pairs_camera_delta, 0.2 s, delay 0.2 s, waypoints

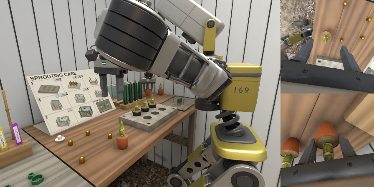R 64 -31 1317, -2 83 56, -99 4 -9, 50. L -95 5 532, 2 97 25, -79 -13 60, 64. Base. Camera 1156, -2 -97 -25

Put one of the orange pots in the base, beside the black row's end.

R: position x=+30 y=-5 z=-78 rotation rx=+0.4 ry=+20.5 rz=+5.0 grip=-6 | L: position x=+0 y=+0 z=+1 rotation rx=+0.2 ry=+0.0 rz=-0.1 | base forward=-1 left=+0 turn_left=+0.0
